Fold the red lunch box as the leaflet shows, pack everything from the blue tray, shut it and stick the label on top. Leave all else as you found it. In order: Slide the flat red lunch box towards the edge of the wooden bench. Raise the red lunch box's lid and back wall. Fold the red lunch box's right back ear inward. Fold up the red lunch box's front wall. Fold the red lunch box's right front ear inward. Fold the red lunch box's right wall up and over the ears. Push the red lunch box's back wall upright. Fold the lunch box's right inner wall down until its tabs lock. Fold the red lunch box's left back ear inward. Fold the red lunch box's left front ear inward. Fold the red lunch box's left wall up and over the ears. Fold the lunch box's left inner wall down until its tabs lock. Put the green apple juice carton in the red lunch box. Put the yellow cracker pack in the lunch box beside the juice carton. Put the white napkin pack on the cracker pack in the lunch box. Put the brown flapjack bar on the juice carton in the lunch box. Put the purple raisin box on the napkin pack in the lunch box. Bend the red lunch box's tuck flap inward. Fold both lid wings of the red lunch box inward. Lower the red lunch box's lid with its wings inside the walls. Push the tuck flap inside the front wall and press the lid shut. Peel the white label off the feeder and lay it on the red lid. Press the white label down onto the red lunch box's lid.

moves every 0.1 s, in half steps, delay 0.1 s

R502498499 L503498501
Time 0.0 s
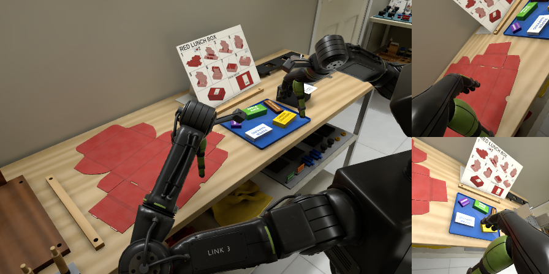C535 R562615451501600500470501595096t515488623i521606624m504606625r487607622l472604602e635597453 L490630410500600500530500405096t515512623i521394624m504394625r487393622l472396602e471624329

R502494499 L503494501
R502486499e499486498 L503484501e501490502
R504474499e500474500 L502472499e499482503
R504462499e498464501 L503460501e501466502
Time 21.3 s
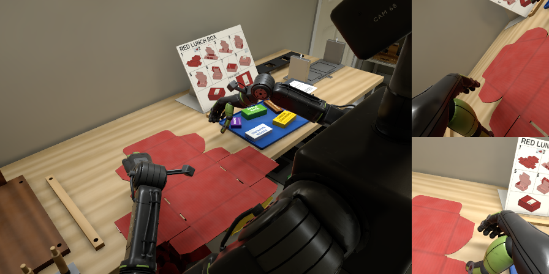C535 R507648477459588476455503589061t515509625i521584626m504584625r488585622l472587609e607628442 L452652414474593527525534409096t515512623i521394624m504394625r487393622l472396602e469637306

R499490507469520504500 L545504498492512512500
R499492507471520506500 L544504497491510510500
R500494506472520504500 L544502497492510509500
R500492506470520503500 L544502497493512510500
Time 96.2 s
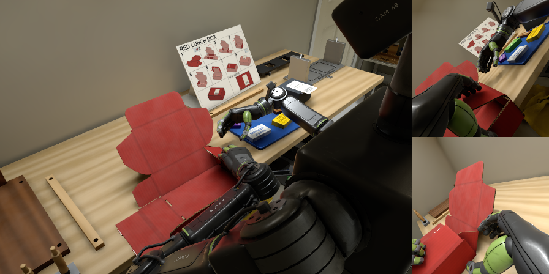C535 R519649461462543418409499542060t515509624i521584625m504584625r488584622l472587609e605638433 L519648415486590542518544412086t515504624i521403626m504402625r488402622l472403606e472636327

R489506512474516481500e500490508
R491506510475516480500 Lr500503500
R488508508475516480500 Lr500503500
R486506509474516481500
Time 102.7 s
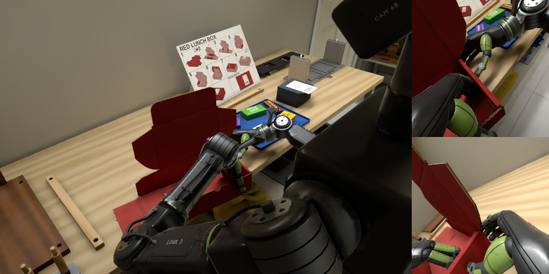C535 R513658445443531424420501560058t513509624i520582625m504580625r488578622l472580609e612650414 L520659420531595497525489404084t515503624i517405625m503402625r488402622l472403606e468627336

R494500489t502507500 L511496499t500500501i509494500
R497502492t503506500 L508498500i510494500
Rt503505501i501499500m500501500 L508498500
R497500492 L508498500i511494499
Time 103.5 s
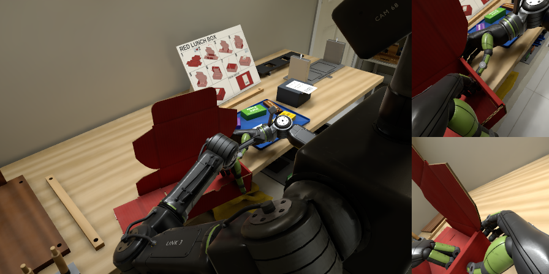C535 R513658445443531424420501560059t513508624i521582626m504581625r488577622l472579609e612650414 L519660420531595497525488404087t517504624i521404626m503402625r488402622l472403606e468627336

R481500494500492500500 L510496507503496497500i510493498
R477500495501488501500 L508496510503492497500t497498500i510492498e505500507
R474500496501486501500 L506496511503490497500
R473502494500486500500 L505494510503490497500
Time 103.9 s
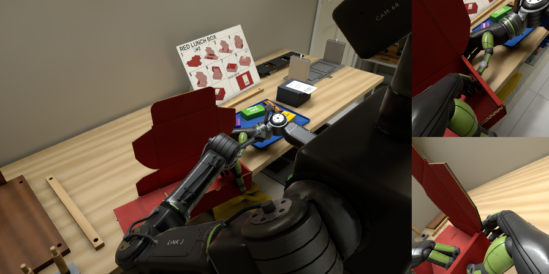C535 R511658446449531420416500554061t512506624i521582626m504581625r488577622l472579609e609649417 L519660421531595499532488406085t514503624i523404625m503402625r488402622l472403606e468628336

R473500491500486500500 L505494510503488497500i508491498
R471500490501486501500 L505494510503488497500t500499500i507491498
R473500491501486501500 L505494510503488497500
R478500488500490500500 L506494508504492498500i506491498
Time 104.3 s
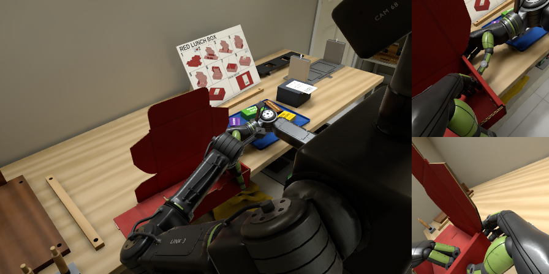C535 R507658447459530414410500543061t512506624i521582626m504581625r488577622l472579609e601645423 L518660422532595503544488411085t514502624i523404625m503402625r488402622l472403606e470629337

R487500488 Lt501501500
L507494504i505491498
hold
Li505491498
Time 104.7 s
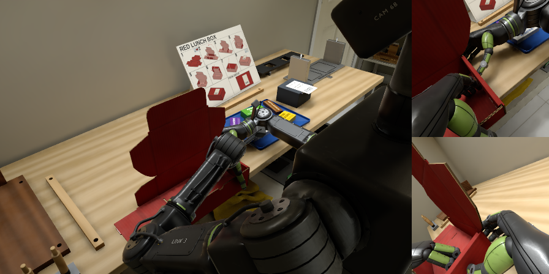C535 R506657447463531412408501539061t512506624i521583626m504581625r488577622l472579609e597644425 L518660423531595505547489412086t515503624i522403625m503402625r488402622l472403606e471630338

R495502487 Li505490498
R501504487501508501500 L510502498503510497500
R506506487501512501500 L512512492503514497500
R508508488499510501500 L514518491501512499500
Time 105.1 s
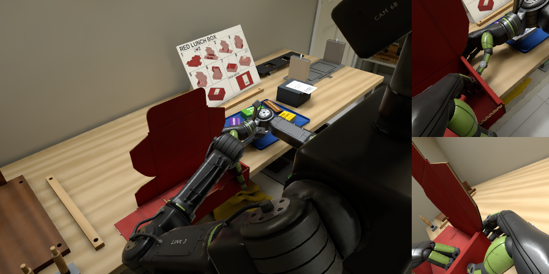C535 R507658447460531414409500542060t513507624i521583626m504581625r488577622l472579609e599645424 L518661422532595504544489411088t515503624i521400625m503402625r488402622l472403606e471630337

L512518492
R500502494499504499500 L513516495i506496499
R500500494494502495500 L511516494i506499499
R500494497487502488500 L511516494i506500500
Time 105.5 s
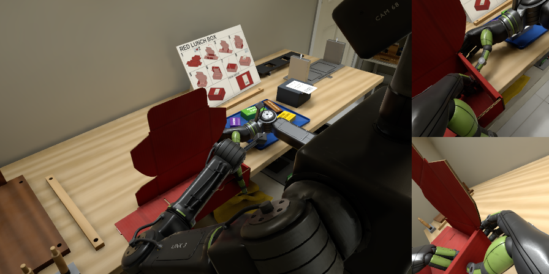C535 R508658446459530414410502544060t513508624i521584626m504581625r488577622l472579609e600645423 L519663421531595505543490410090t515504624i521396624m503402625r488402622l472403606e471631335

R499490501481502482500 Li506502500r499501500
R497486503476502478500 Li505504501
R496482504472502477500t503502500i500501499m500503500r500503500l500502500 Li505505501
R492480503474500479500i500502500r500506500l500508500 L508514497i505506502
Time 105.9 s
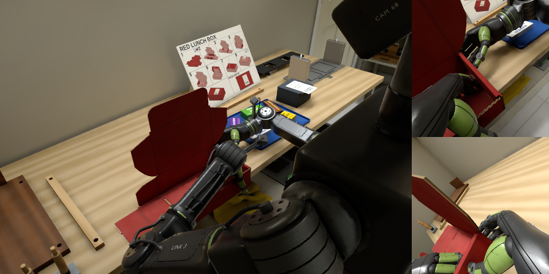C535 R508656447462521410412524542058t512509624i521582625m504582625r487579622l472579609e600643427 L519663421531595506543492410090t515504624i522396624m504402625r489402621l472403606e471631335

R490480502479500481500 Li504507502m501500500r498501501
R489482498485502487500 Li504507502
R490488493491502492500t503501500 Lt500499501i504507502m501500501r497501501
R491494492499500499500 Li503505501r497502501
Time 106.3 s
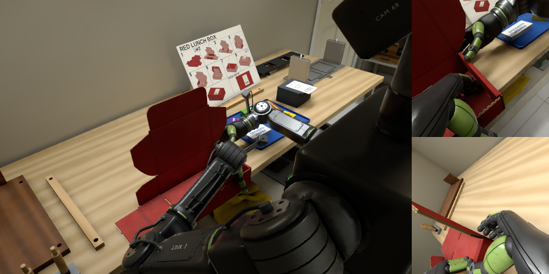C535 R506653447464514408416537539060t514510624i521584626m504584625r487584622l472587609e598641429 L519663421531595506542492410087t515504624i523402625m504402625r489401621l472403606e471631335

R493502493503500503500 Li502504501
R495512493507500507500 Lm499500500
R503520494510500509500 Li501501500
R505520494512500511500t499500501 Lt500497500r497503502
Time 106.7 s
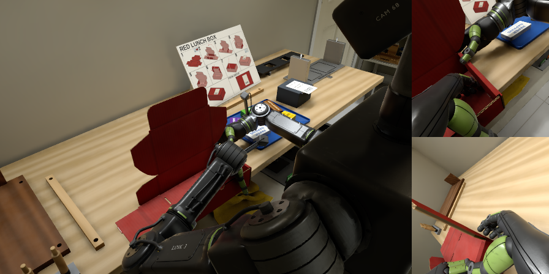C535 R504654446463516408414533540061t518509624i521584626m504584625r487584622l472587609e597641428 L519663421531595506542492409087t515505625i523405626m504402625r488401621l472403606e471631335

R505522494513500509500t495501501 Li501500500
R507524493513500509500t490501501 Li501499500m500501500
R505526491513500509500t488501500 Li500498500r497503501
R504526490512500508500t481501500
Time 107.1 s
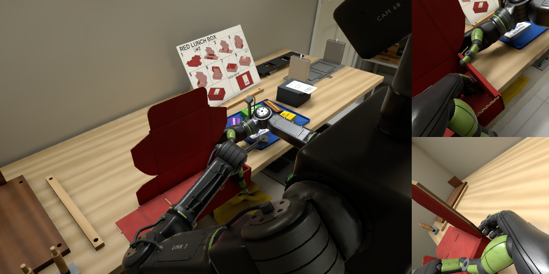C535 R505657446462520410412523542060t530509624i521584626m504584625r487584622l472587609e598643426 L519663421530595506541492409084t515502625i522406626m504403625r487401622l472403606e471631335

R504526490509500505500 Li500497499r498504501
R504524490507500504500t473501500 Lt500501500i500497499
Rt470502499 Li500496499
Rt467502499
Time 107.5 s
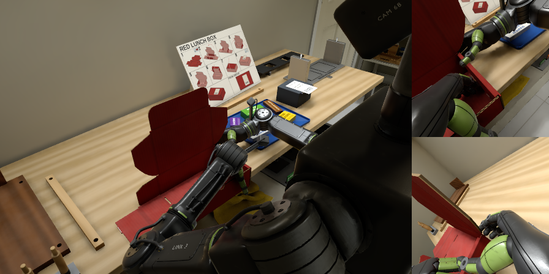C535 R505657446461522411412518543061t533509624i521584626m504584625r487584622l472587609e598644425 L519663421530595506541492409085t515503625i521404626m504403625r487401621l472403606e471631335

Rt465502498 Li500497499
Rt464502498 Lr499505502
Rt464502497
R505526491503500500500t464502497 Lt500496500i500505500m500504500r500508501l500505502
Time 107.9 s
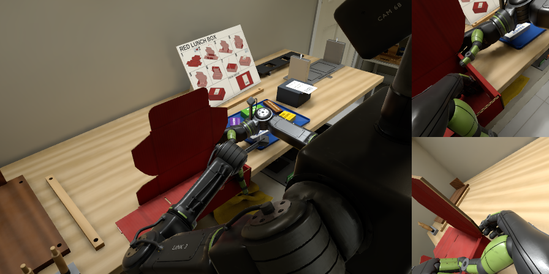C535 R505657446461522411412519543061t531509624i521584626m504584625r487584622l472587609e598644425 L519663421530595506541492409086t515503625i521402625m504403625r487401622l472403606e471631335

R506514497498500496500t464502497 Lt500488500i500514501m500512500r500512500l500510503
R504498504493500493500t467502498 Lm500512500l500506502
R503486511490502491500t467503497 Lt500503500i500506500m500505500r500513500l500504500
R509480519491502492500t471503496 Lt500497500i500501500r500514501l500501499
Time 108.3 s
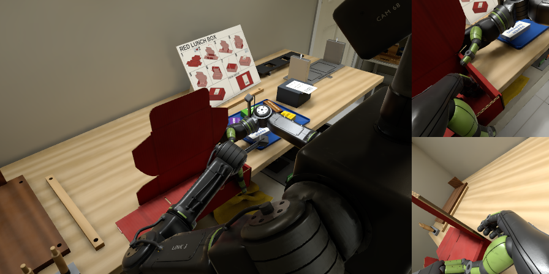C535 R504654446462519410413526542061t518508624i521584626m504584625r487584622l472587609e598643426 L519663422531595506541492409065t516494625i521414626m504414625r488404621l473414610e471631335

R538490535503502503500 Lt500480499i500508500m500503499l499500499
R569508546516500515500t484503496 Lt502461495i499517499m500508499r499510501l499499498
R570510542524500522500t501501500 L504510493t502462492i499518498m500510499
R554504530528500523500t515499503 L500506492t501479496i500508499m500504500
